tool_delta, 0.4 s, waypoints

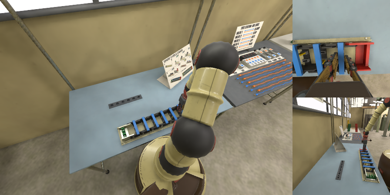R 292 843 492, 0 100 -1, 93 0 37, 25. Base. Camera 1732, 0 81 59, 100 0 0

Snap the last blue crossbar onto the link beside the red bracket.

R499499493500500500508 B500500500
